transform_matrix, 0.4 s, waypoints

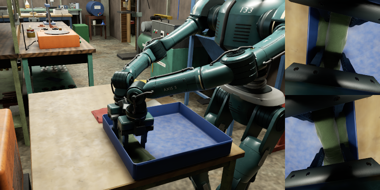R 560 -27 20, 2 8 -100, 100 -6 1, 52. L 565 69 21, 1 -9 -100, -100 8 -1, 52. Base. Camera 891 757 518, -43 -83 -37, -89 45 2
right matrix: 0.056 0.998 0.016 0.560 0.995 -0.057 0.083 -0.027 0.084 0.011 -0.996 0.020; gripper: 0.052
left matrix: -0.084 -0.996 0.007 0.565 -0.992 0.083 -0.094 0.069 0.093 -0.015 -0.996 0.021; gripper: 0.052
base: 0.000 0.000 0.000

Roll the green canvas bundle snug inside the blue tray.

right matrix: 0.058 0.998 0.011 0.567 0.995 -0.059 0.082 -0.027 0.082 0.006 -0.997 0.019; gripper: 0.051
left matrix: -0.082 -0.997 -0.001 0.571 -0.993 0.081 -0.090 0.069 0.090 -0.007 -0.996 0.019; gripper: 0.050
base: 0.000 -0.001 0.001
